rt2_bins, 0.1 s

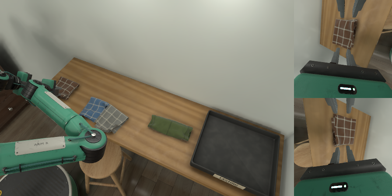R 527 -57 95, 55 27 -79, 73 32 61, 22. L 500 54 97, 66 -7 -75, -75 -12 -65, 22. Base. Camera 234 -809 927, 50 33 -80, 55 -83 0

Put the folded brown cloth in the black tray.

0 130 129 128 127 130 126 203 128 131 129 128 129 128 203 128 128 128
